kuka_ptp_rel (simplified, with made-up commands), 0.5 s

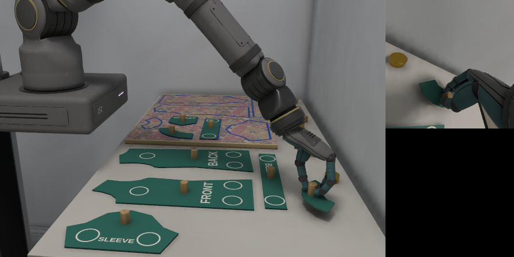R joints 22 60 11 79 102 -15 -98, 614 -162 39, 0 0 -100, 87 -50 0, 9, tips 13 27 104, 18 48 105, 3 49 105. Torso joints 566. Base. Camera 472 -842 365, -11 94 -31, 99 12 0

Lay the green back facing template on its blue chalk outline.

PTP_REL {A1 0.83, A2 -0.93, A3 1.26, A4 0.41, A5 0.93, A6 -0.87, A7 -1.60}
GRIP(0.0)
